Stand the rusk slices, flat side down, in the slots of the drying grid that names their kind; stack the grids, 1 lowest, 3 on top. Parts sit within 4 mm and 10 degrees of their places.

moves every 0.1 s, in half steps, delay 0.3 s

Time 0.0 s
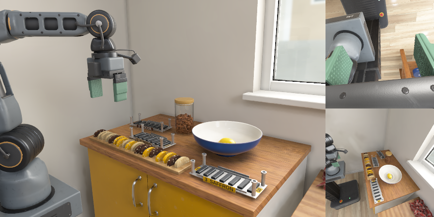C514 R464538429501600500578500437094e379494425

hold
B505500505
B518500517
B534501532
B546502543
B549502545
B542502538
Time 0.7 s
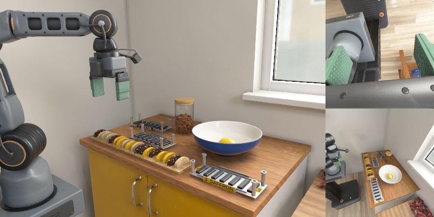C514 R466538434501600501580500440094e380494427

B529501526
B514500507
B513500485
B525499465
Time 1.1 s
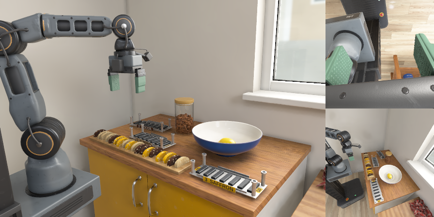C514 R474538460501600500587500450094e390494441

B541498449
R506502508 B547498443
R502500498 B543498450
B530499464
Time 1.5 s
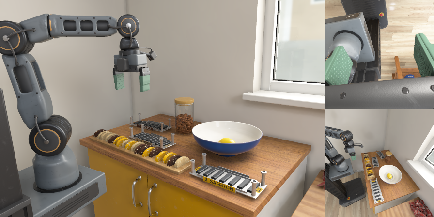C514 R479538462501600501584499445094e394494448

B514500483
R496500498
hold
hold
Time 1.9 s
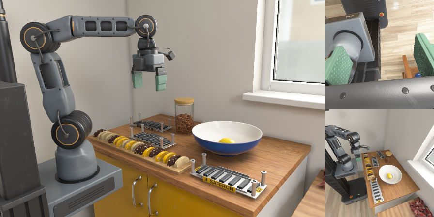C514 R491538465501600500576500435094e406494463

hold
hold
hold
R487508516
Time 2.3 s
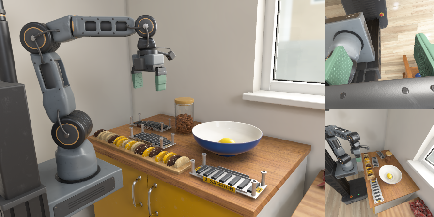C514 R491538465501600500576500435094e406494463

R469518537500500500460
R448528560500500500460
R435536576500500500460
R429540583
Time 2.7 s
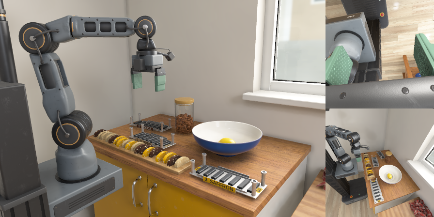C514 R489539467501600500576500435094e405495463

R427540583500498500460
R429540583500498500460
R429540585502500502460
R429540585502500502460
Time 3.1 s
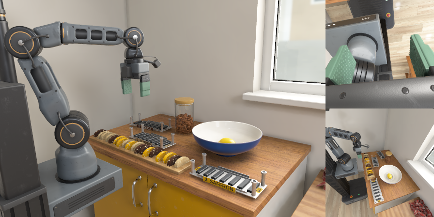C514 R476547483501600500576499435078e396498456

R429540585502500500464
R429540587
R429540587
R427542587
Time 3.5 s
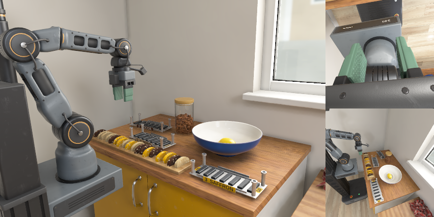C514 R461555500501600500577499436042e398499443

R429540585500498502500
R429540585
R429540587
R427540587
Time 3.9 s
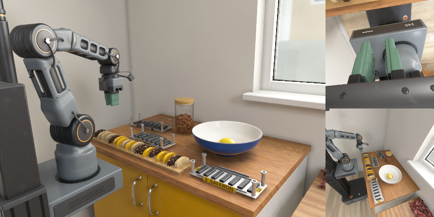C514 R446563518501600500577499436019e411497440

R427540587
R429544587
R431550582
R437562576
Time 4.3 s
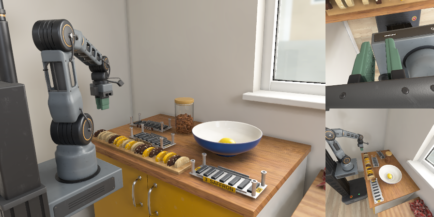C514 R431572535501600499577499436019e421493454

R444572568
R462574549
R477568529
R488552514502498502500
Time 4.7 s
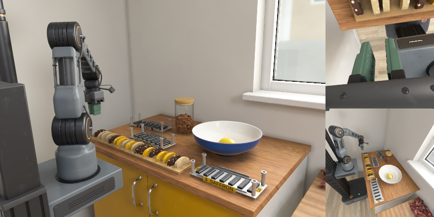C514 R417583551500600499577499436019e422493474

R496536506
R500518502
hold
hold
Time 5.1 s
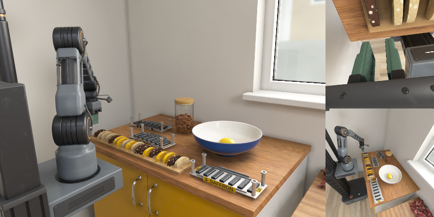C514 R413596557500600500577500437019e420496487

hold
R504514510
R509528518
R511534524500502498500
R511534522
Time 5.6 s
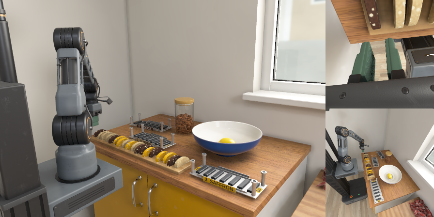C514 R413597557500600500578500437019e420497489

R515540523
R519544525500500500493
R515534518
R506516506
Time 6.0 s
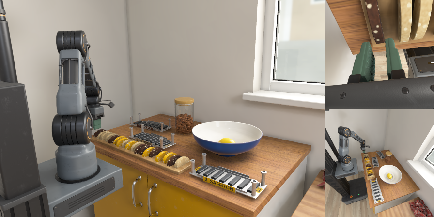C514 R415603561500600500577500436019e420500496

hold
hold
R500500500500500500497
hold
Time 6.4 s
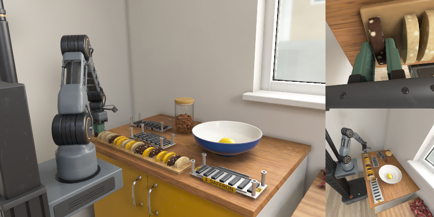C514 R417610564500600500577499436018e420503502

hold
R500500500500500500496
R500500500500500500508
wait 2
R500476500
R506452502
R533444519
R563454538500498500500
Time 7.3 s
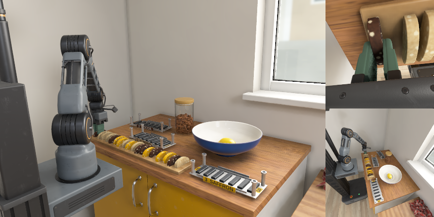C514 R417610564500600500577499436013e420503502

R584472553
R590488557500498500500
R594498555
R596500553500498500500
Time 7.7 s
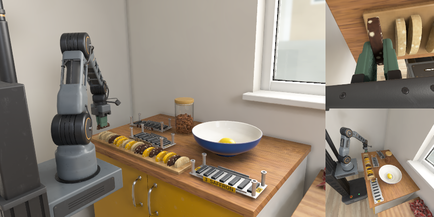C514 R424600568500600500577500437013e423501499

R600500547
R604500542
R603502534502498500500
R607500528
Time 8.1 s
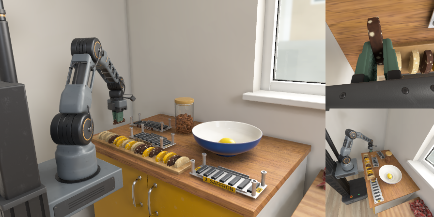C514 R443599580500600500578500438013e430506507

R609500520
R609502514500498498500
R608506510
R606510508500498500500
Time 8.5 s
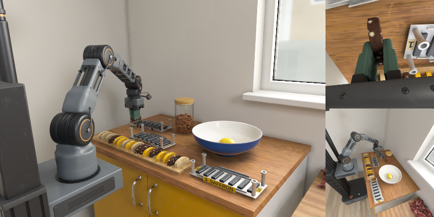C514 R465599587499600500579501439013e440514514

R586520507
R562530506500498500500
R530538503
R510538502
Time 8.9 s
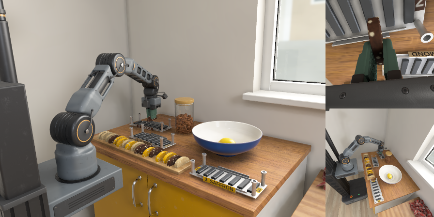C514 R487600589500600500580500440013e451522518

R500524500
hold
hold
R498500500
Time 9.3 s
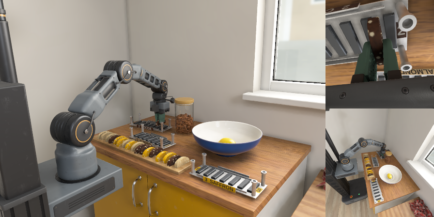C514 R496607590500600500580500440013e456529521

hold
hold
R502502498502500498500
R506506498
R504512498
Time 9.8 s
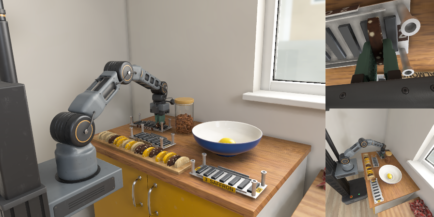C514 R496608590500600500580500440013e456530521

R502516500
R500516500
R500510500502500500510
R500504500502500500506
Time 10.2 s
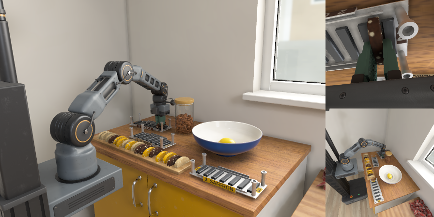C514 R496610590501600501580500440013e456530521

hold
hold
hold
hold
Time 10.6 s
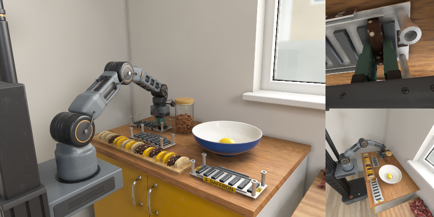C514 R496612590501600502580500440016e456530521

hold
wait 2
R500456500
R494416496500504500540
R461414483500524500540
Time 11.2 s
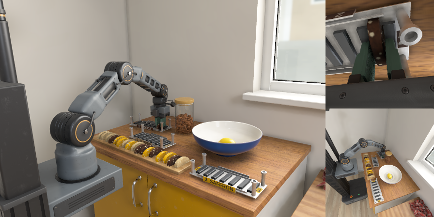C514 R496612590501600502580500440019e456530521

R425444469498546500540
R403472461498558500540
R396486456500560502540
R394496454500560502540
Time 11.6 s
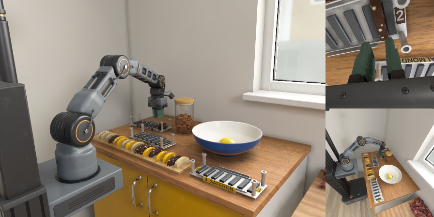C514 R491598588501600501573501432019e453523518

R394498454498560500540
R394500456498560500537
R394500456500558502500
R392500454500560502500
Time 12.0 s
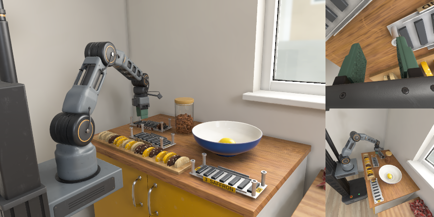C514 R470595579501600501538501408052e442510509

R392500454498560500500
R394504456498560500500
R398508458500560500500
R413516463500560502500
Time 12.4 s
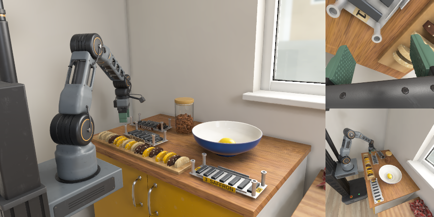C514 R448595569501600501496501400084e432502500

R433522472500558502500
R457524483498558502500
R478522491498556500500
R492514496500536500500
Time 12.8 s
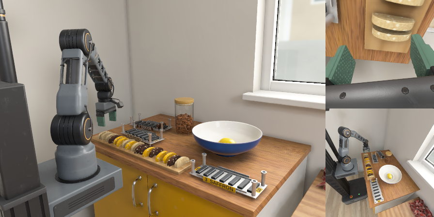C514 R428598561500600500455500411084e424498492

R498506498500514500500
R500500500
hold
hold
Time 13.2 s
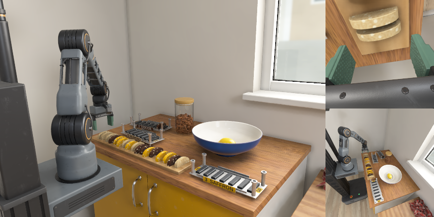C514 R423601559500600500430500429084e423499493

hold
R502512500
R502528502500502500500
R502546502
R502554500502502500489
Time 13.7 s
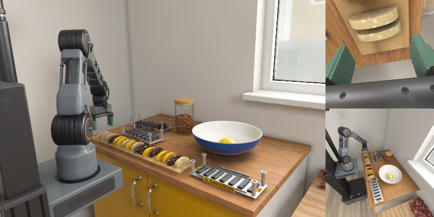C514 R424601560500600500429500429084e423499493

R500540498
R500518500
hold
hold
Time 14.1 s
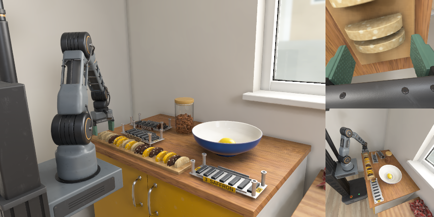C514 R424610560500600500428500430084e423501499

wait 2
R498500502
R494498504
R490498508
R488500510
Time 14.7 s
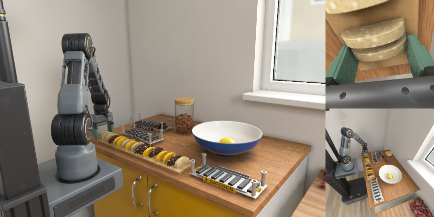C514 R424612560500600500428500430074e423502500

R492502508
R496502504500500500507
hold
hold
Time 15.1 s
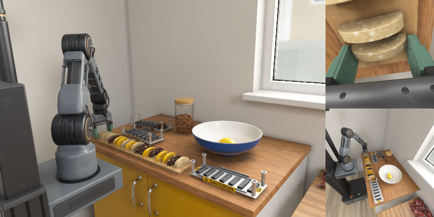C514 R422612561500600500428500430074e422502501

hold
hold
hold
R500490500
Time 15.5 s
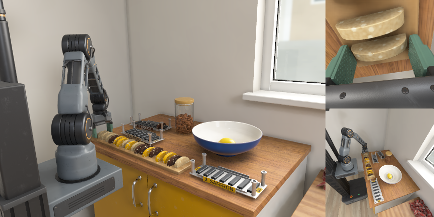C514 R422612562500600500428500430081e422502501

R500478500500494502460
R500472500500470502460
R500474500500442500460
R500476500500428500500
R500474500500424500500
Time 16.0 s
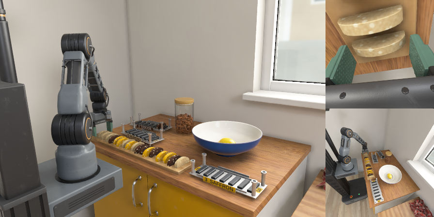C514 R422609562499600500431500428081e422502500

R502474498500424500460
R500474498500424500460
R498476494498426502465
R498480490498424502500
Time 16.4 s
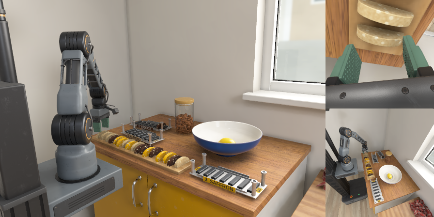C514 R422604562500600500476500403059e422500497

R497490484500424500500
R495500478500424500500
R495510482500424500500
R498516488500430502500
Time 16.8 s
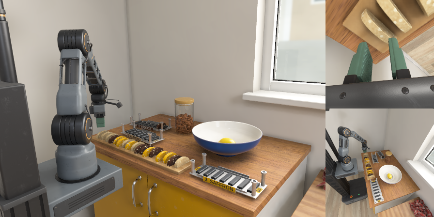C514 R421599560499600500529500404023e422498493

R498514494500456502500
R500506498500482500500
hold
hold
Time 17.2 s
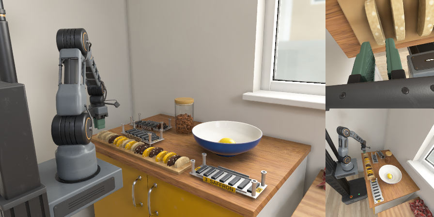C514 R420602557499600500572500431020e422498491

R504510506
R508524512
R510538514
R508544510500500500492
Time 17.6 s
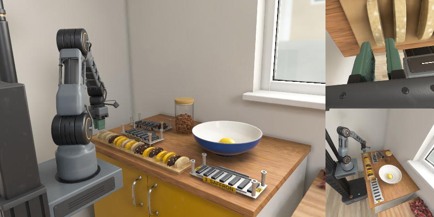C514 R420602557500600500575500434020e422498491

R504532504
R502514502
R500502500
hold
